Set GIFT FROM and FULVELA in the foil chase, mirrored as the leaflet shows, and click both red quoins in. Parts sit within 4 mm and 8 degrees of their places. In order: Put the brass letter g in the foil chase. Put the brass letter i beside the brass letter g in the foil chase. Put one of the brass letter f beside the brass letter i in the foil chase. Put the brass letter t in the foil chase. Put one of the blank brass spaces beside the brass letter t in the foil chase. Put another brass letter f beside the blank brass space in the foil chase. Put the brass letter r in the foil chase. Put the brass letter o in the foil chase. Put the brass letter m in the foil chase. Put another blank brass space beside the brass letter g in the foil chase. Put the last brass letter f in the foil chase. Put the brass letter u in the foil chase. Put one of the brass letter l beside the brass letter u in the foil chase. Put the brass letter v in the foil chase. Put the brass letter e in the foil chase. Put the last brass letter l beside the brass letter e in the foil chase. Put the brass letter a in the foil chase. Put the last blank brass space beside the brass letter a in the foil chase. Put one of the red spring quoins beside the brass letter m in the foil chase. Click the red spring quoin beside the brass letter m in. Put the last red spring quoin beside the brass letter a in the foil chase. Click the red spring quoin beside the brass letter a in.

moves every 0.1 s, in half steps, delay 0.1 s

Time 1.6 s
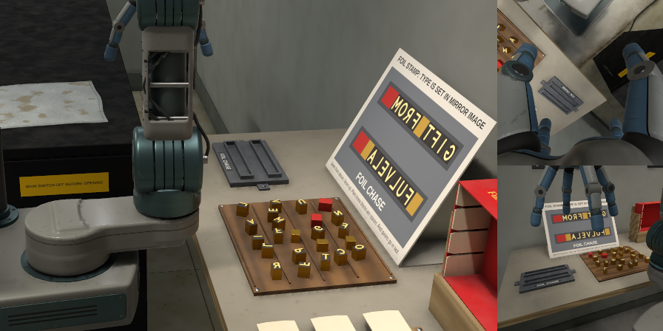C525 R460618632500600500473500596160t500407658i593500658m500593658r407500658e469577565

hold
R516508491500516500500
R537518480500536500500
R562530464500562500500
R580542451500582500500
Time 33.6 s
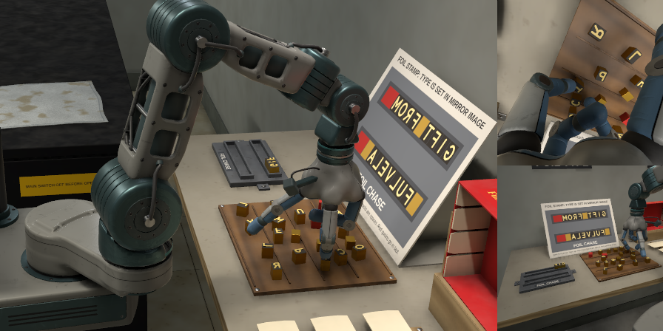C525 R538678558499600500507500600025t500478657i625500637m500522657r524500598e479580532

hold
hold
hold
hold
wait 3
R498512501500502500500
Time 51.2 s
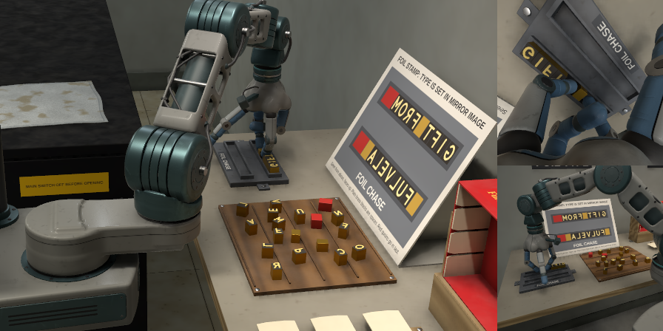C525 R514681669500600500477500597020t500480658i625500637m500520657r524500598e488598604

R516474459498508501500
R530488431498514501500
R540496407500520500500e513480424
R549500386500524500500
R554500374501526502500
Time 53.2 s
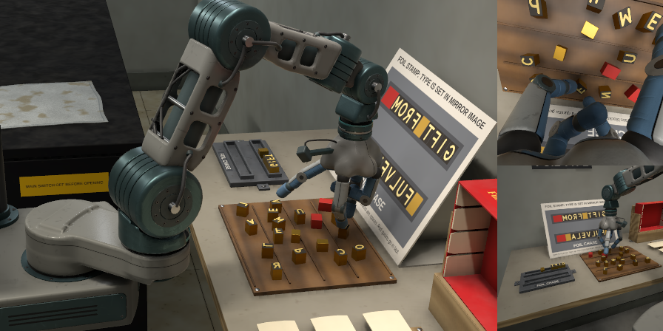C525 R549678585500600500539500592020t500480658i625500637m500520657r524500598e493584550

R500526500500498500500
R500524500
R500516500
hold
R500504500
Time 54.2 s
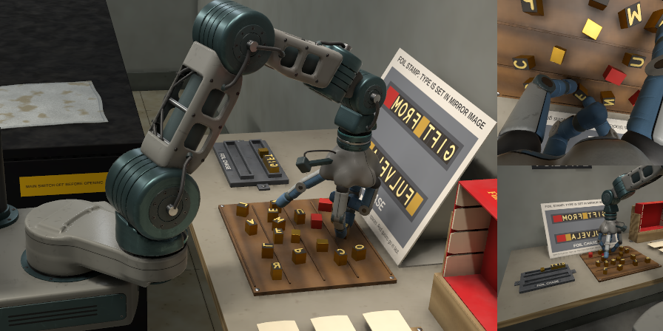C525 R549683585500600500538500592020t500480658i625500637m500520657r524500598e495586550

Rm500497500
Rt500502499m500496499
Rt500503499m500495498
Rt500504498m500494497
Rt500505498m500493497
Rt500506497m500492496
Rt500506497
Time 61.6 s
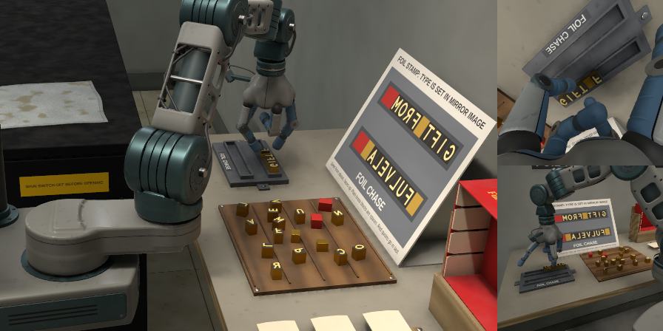C525 R515675655501600500594499535026t500478658i625500637m500523658r524500598e487590594

R501500369500452500500
R501500365500450500500e485476385
R503500364498450501500
R503498364498450501500
R504498366498450501500
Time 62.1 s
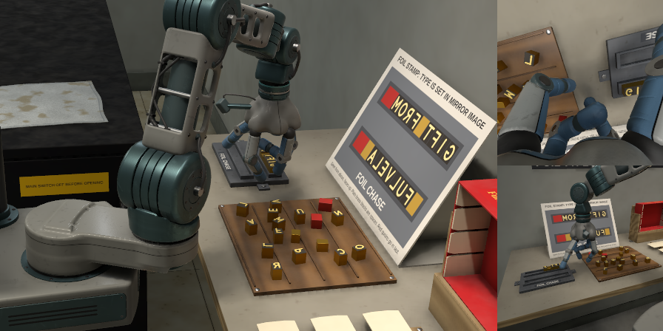C525 R516675620501600501569499572026t500478658i625500637m500523658r524500598e483582565

R503500364498450501500
R503500364498450501500
R503500364498450501500
R503500364498450501500
R503500364498450501500
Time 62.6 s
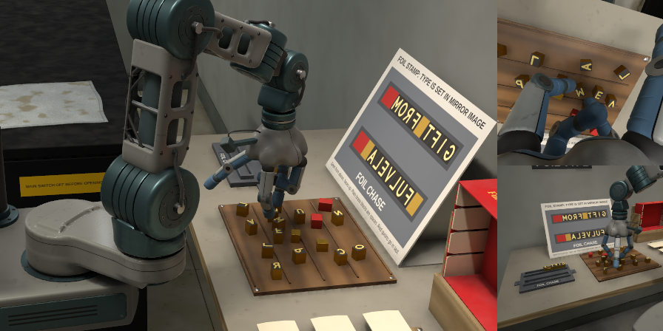C525 R516675584500600501529499596026t500478658i625500637m500523658r524500598e473578538

R503500368497452499500
R504506382497456499500
R502512401498464501500
R502514428498474501500
R503512455497484499500
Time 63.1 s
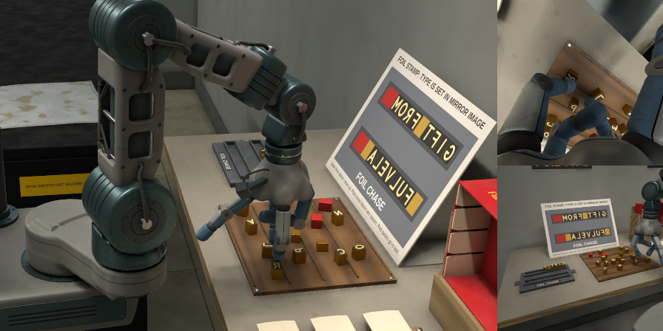C525 R517677553500600501491499600026t500478658i625500637m500523658r524500598e461577523

R500508479497492499500
hold
hold
hold
R501512502
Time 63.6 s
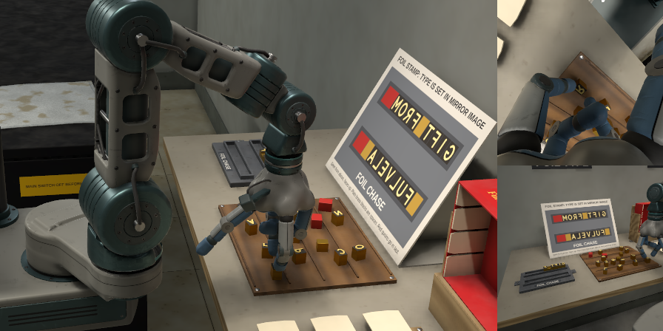C525 R516678549500600500485500599026t500478658i625500637m500523658r524500598e460577522

R500524500
R500524500
R500516500
R500508500
hold
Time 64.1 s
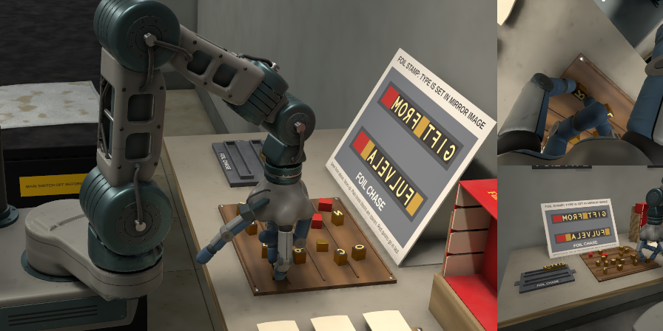C525 R517683549500600500485500599026t500478658i625500637m500523658r524500598e462577523

hold
hold
Rt500505500m500493500
hold
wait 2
Rt500502499m500495499
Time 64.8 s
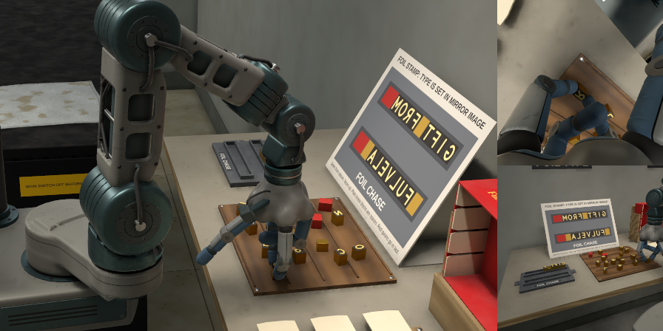C525 R517683549500600500485500599017t500481658i625500637m500518658r524500598e463577523

Rm500494498
Rt500503498m500492497
Rt500504498m500492496
Rt500506497m500492495
Rt500507497
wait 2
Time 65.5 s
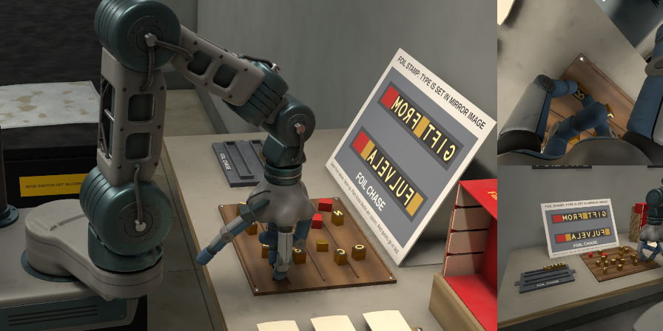C525 R517683549500600500485500599015t500481657i625500637m500516657r524500598e463577523

R500476500
R499454503500502500500
R499454519500508500500
R499468539500514500500
R501484568500524500500
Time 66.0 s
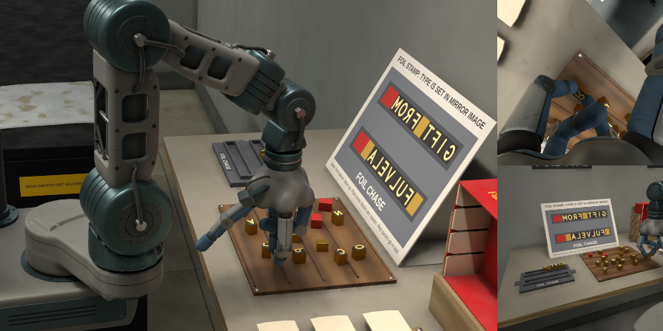C525 R516676550500600500488500599015t500482657i625500637m500517657r524500598e459577522

R498494592501532502500
R498500613501538502500
R497502620500542500500
R498500625500544500500
R496500625500544500500
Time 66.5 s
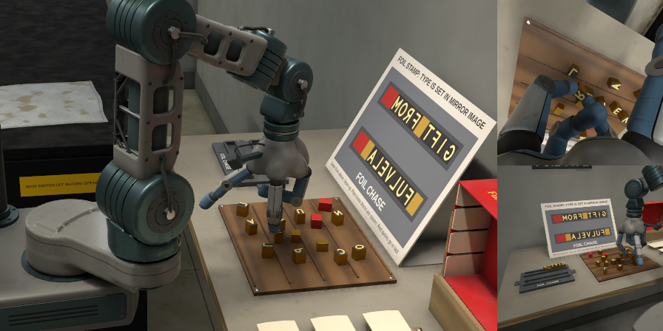C525 R516674575500600499518500598015t500482657i625500637m500517657r524500598e468577532

R496500625503544501500
R496500625502544499500e541514578
R498498625502546499500e537518585
R498500625502546499500
R497500627503544501500
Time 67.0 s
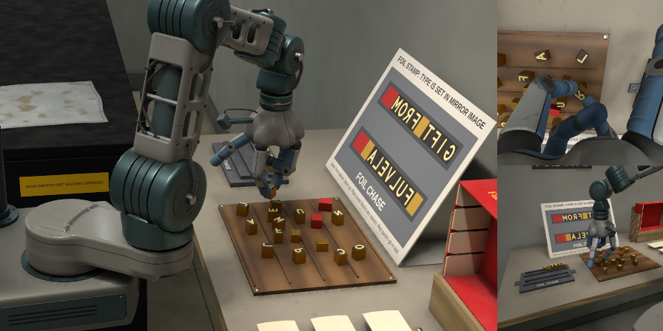C525 R515674608500600499556501583015t500482657i625500637m500517657r524500598e479580554

R496500625502544499500
R498498625502544499500
R499500626502544499500
R498500625502544499500
R497500620502544499500
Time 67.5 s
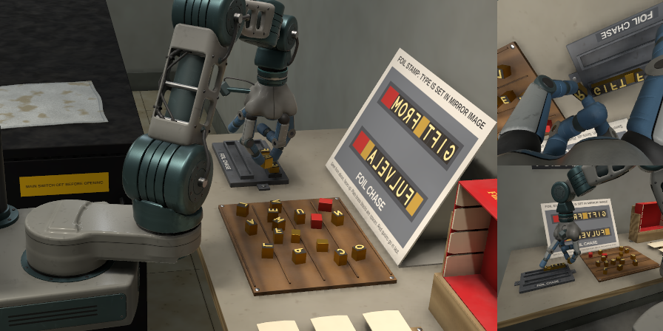C525 R515674642500600499584501554015t500482657i625500637m500517657r524500598e485586581

R498504608502540499500
R498506592502532499500
R500506566502522499500
R500508541502514499500
R501516518502508499500
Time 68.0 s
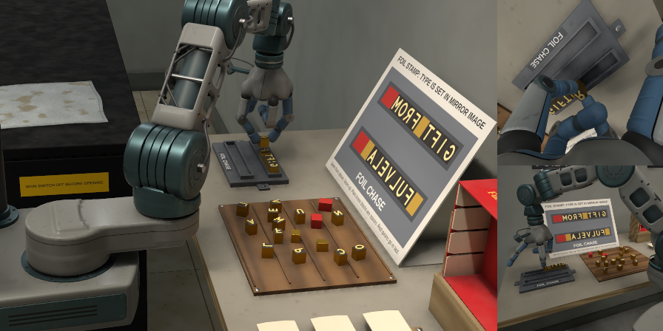C525 R514675669499600499597501525015t500482657i625500637m500517657r524500598e487594604

R500522504
R500516500
hold
hold
hold
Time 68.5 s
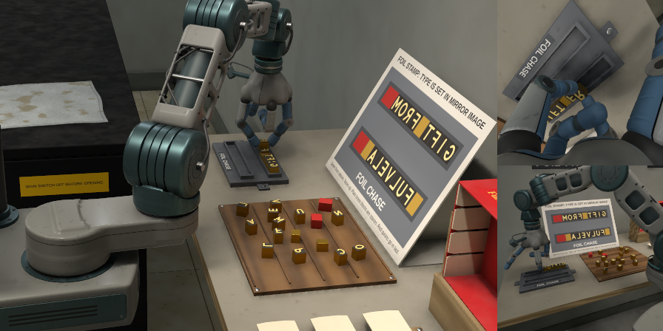C525 R514678671500600500598500521015t500482657i625500637m500517657r524500598e487596606

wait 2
R499504498
R499506498
R500508500
R500510500
R499510498
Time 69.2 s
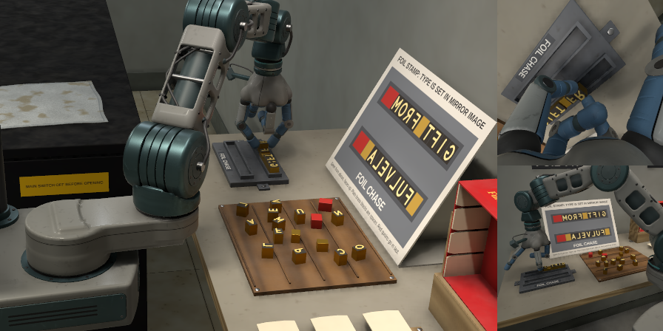C525 R514680671500600500598500521015t500482657i625500637m500517657r524500598e487596606

R500510496
R502506495e504506495
hold
R501498497
hold
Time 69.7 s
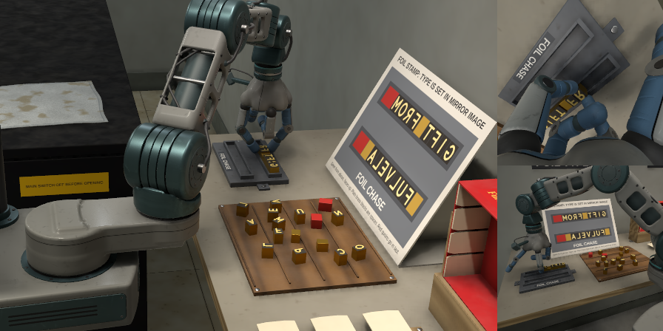C525 R514682670500600500598500521015t500482657i625500637m500517657r524500598e488597606

hold
R502500499
hold
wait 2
R502500499
hold
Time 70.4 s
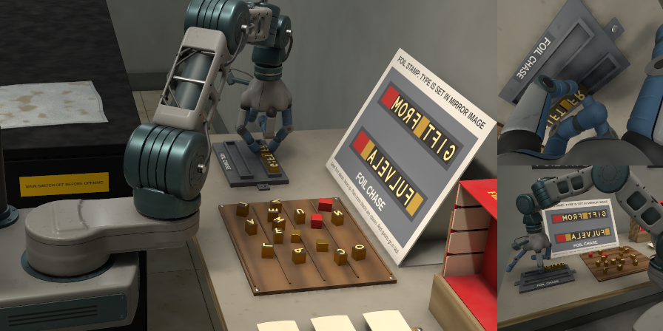C525 R514682670500600500598500521015t500482657i625500637m500517657r524500598e488597606

hold
Rt500497500m500503500
Rt500495500m500505500
Rt500494500m500506500
Rt500497500m500503500
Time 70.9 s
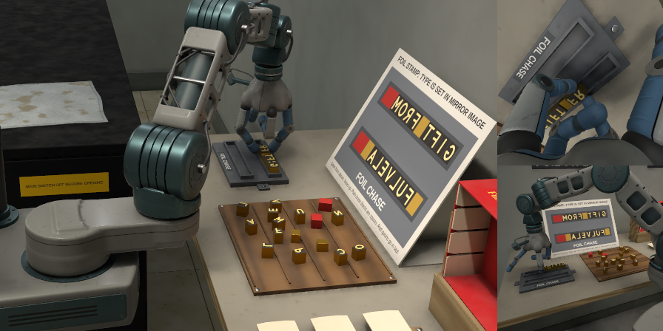C525 R514682670500600500598500521022t500479657i625500637m500520657r524500598e488597605

Rt500501500m500499500
Rt500503500m500498500
Rt500503500
hold
hold
R500480500
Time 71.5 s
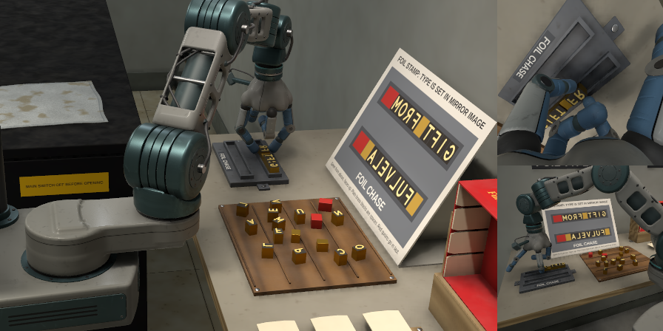C525 R514682670500600500598500521021t500479657i625500637m500520657r524500598e488597605

R501464497500498500500
R506464481500492500500
R514476463500482500500
R526488435500468500500
R534496413500456500500
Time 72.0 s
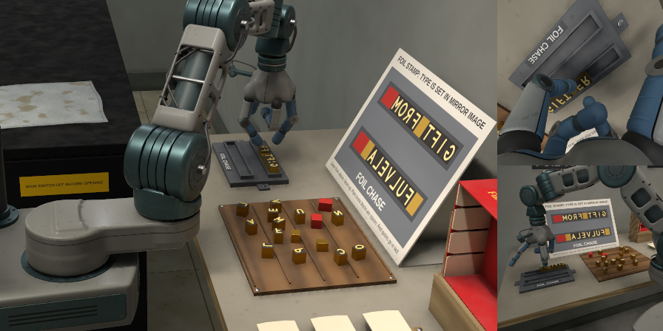C525 R516675665500600500595500531021t500480657i625500637m500520657r524500598e488594601

R540500394500448500500
R544500385498444501500
R546498381498440501500
R546500381498440501500
R546500379500440500500
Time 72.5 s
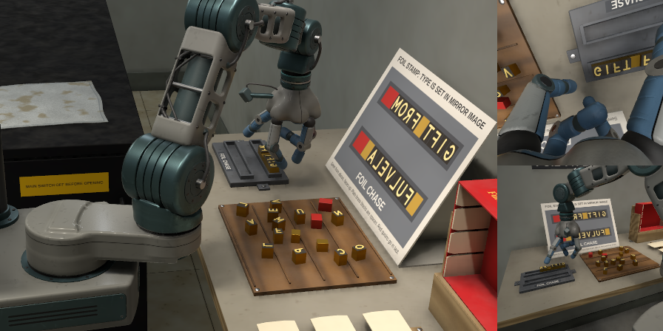C525 R527675636500600500569500573021t500480657i625500637m500520657r524500598e490588580

R546500379500440500500
R546500381497440499500
R546500381497440499500
R546500381498440501500e503498430
R546498379498440501500e504502432
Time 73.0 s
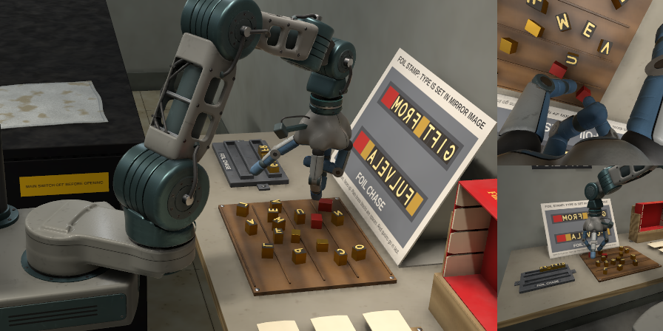C525 R540675604500600500520500598021t500480657i625500637m500520657r524500598e490584559

R546500381499440498500
R545500386499442498500
R541506396500448500500
R535512410500456500500
R525514438499468498500
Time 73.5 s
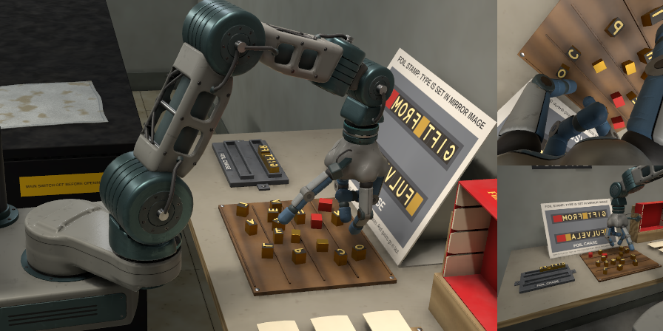C525 R551676573500600501470499595021t500480657i625500637m500520657r524500598e491584543

R514512463497480499500
R507508483497490499500
hold
R500500500500500500500
hold
hold
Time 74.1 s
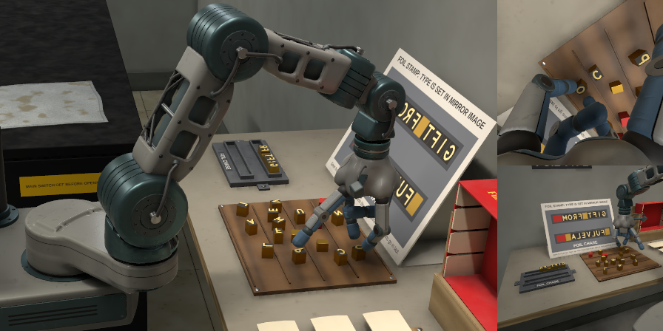C525 R554678566500600500457500590021t500480657i625500637m500520657r524500598e493585540

R500512500500498500500
R500524500500494500500
R500526500
R500518500
hold
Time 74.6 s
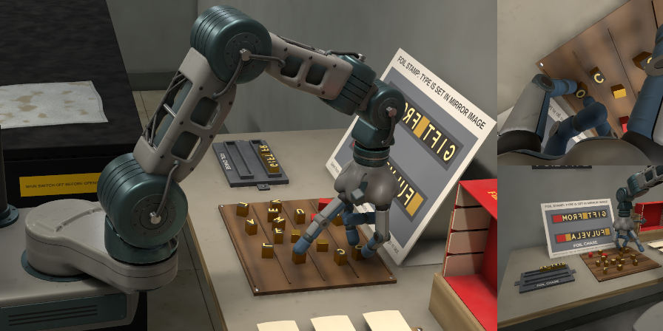C525 R554682566500600500455500589021t500480657i625500637m500520657r524500598e494586540

hold
hold
hold
Rt500505500m500494500
hold
hold
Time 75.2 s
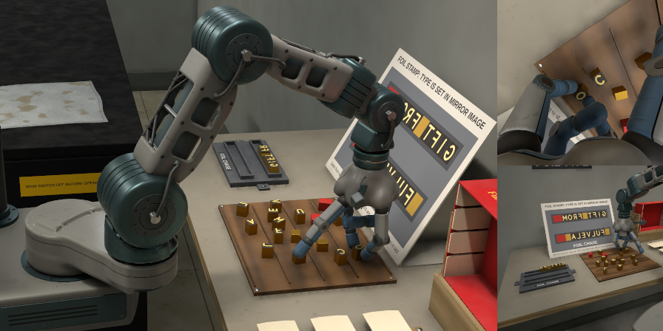C525 R554683566500600500455500589016t500482657i625500637m500518657r524500598e494586540

Rm500496500
Rt500502500m500495499
Rt500503500m500493499
Rt500504499m500492498
Rt500505498m500491497
Rt500505497m500491495
Rt500506495m500494495
hold
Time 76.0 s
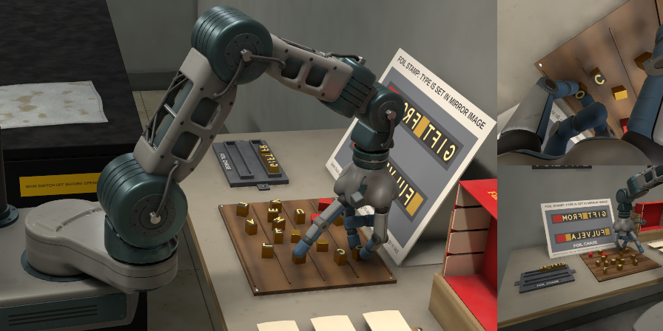C525 R554683566500600500455500589011t500483658i625500637m500514659r524500598e494586540

hold
R500474500
R499452503
R496460514
R494484526
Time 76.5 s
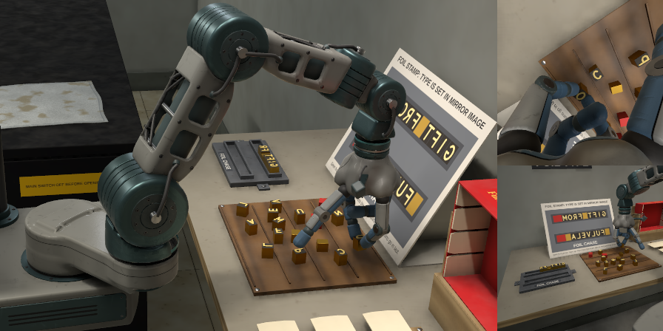C525 R554677567500600500455500589011t500485656i625500637m500516658r524500598e493585540

R493500529
R495506523
R496522514
R498536505
R500532500
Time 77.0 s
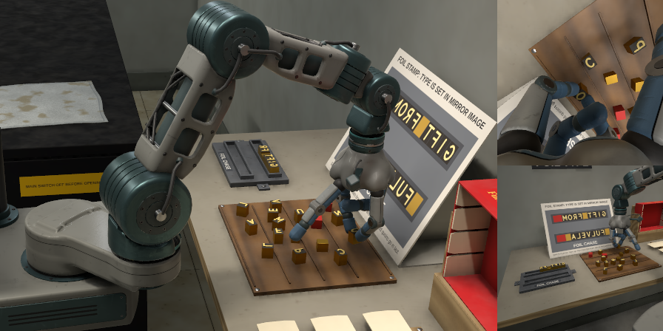C525 R552679572500600500455500589011t500485656i625500637m500516658r524500598e493585542

R500520500
R500508500
hold
hold
Rt500492500m500508500
Rt500489500
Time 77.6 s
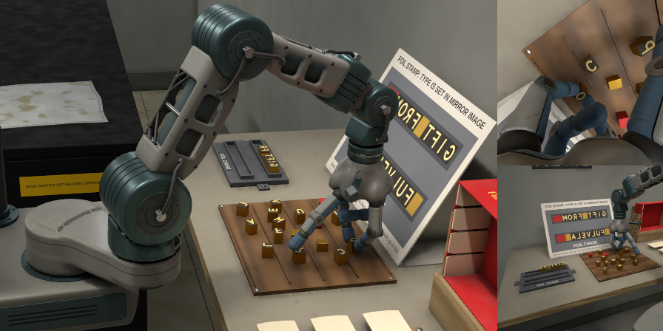C525 R552683572500600500455500589011t500485656i625500637m500516658r524500598e494586543

Rt500487499m500508499
Rt500497501m500505500
Rt500503501m500501500
Rt500505502m500499501
Rm500498500
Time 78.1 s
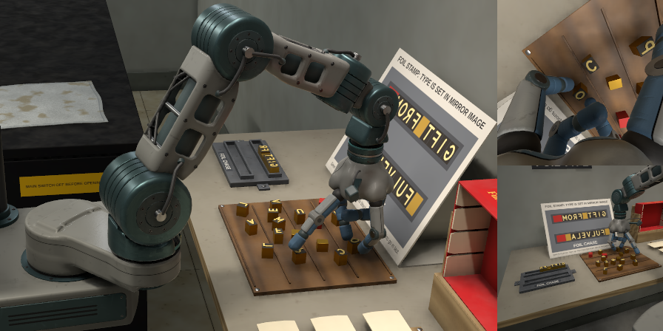C525 R552683572500600500455500589030t500475656i625500637m500524657r524500598e494586543

hold
hold
hold
R500482500
R500466500500502500500
R500472500500514500500
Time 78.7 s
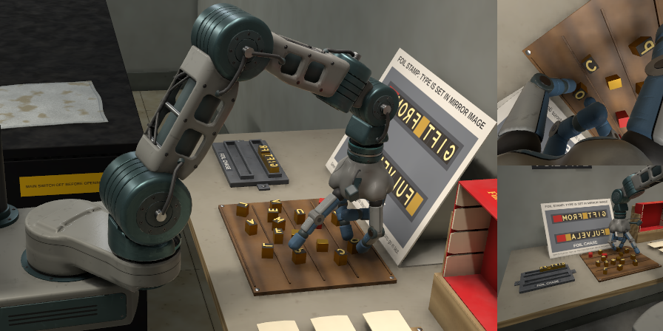C525 R552682572500600500455500589025t500478657i625500637m500522657r524500598e494586543

R500490500500532500500
R500500500500554500500
R500500500500574500500
R500500500500590500500
R500500500500598500500e502502499
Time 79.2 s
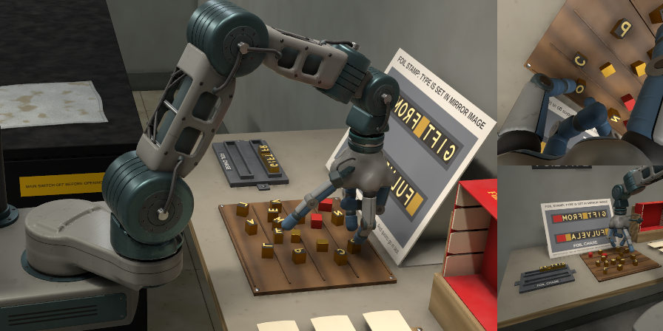C525 R552678572500600500491500600025t500478657i625500637m500522657r524500598e493584543

R500500500500602500500
R499500498500602500500
R500500500500592500500
R500500500500576500500
R499500498500554500500
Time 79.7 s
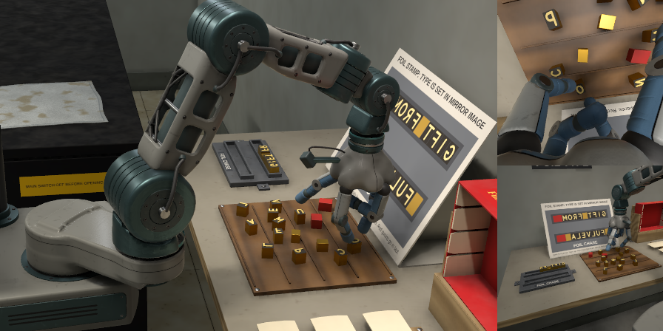C525 R552678572500600499572500569025t500478657i625500637m500522657r524500598e493584544

R500500500503534501500
R500500500502516499500
R499500498500506500500
hold
hold
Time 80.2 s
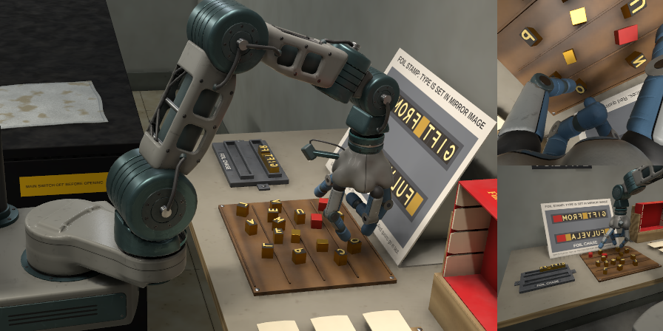C525 R552678572500600500589500545025t500478657i625500637m500522657r524500598e493583544

R500514500500496500500
R500524500
R500524500
R500516500
R500508500
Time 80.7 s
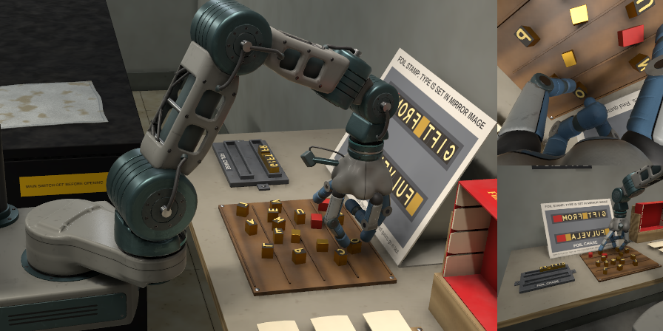C525 R552682572500600500589500546025t500478657i625500637m500522657r524500598e494584544

hold
hold
R500500500
hold
Rt500504500m500493500
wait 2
Rm500497500
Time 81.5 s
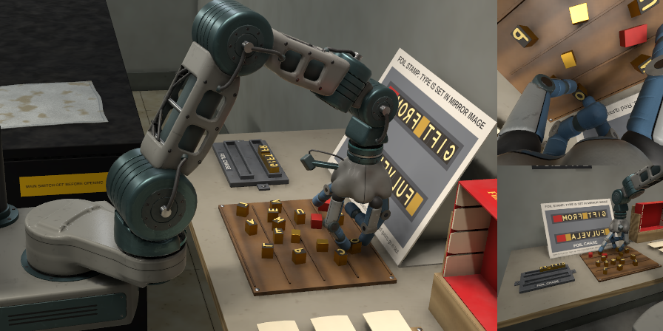C525 R552683572500600500589500546018t500481658i625500637m500518658r524500598e494585545

Rt500503500m500496500
Rt500504499m500494499
Rt500505499m500493498
Rt500506498m500493496
Rt500506497m500493495
Rt500506496m500494496
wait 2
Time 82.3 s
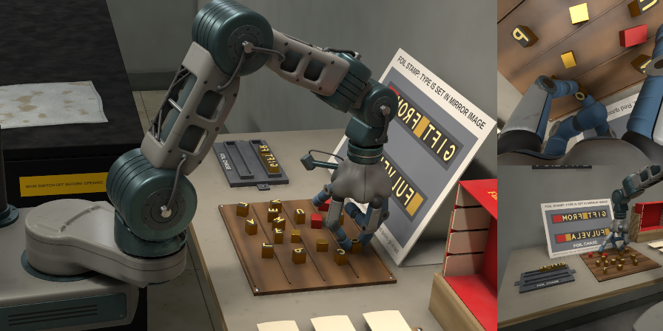C525 R552683572500600500589500546015t500483657i625500637m500517658r524500598e494585545

hold
R500476500
R499454503
R493452517
R486468537500502500500
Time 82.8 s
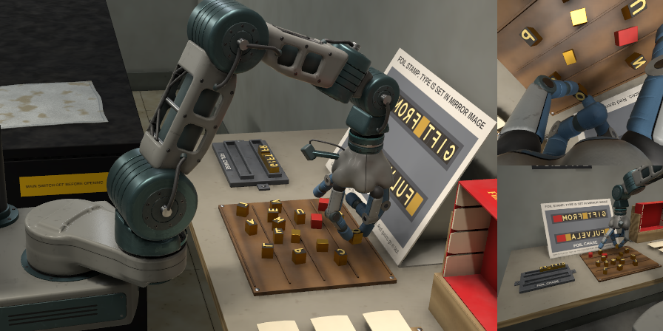C525 R552677573500600500589500546015t500483657i625500637m500518658r524500598e493583544

R477484565500504500500
R466494587500506500500
R457500605500508500500
R455500614500508500500
R454500619501508502500
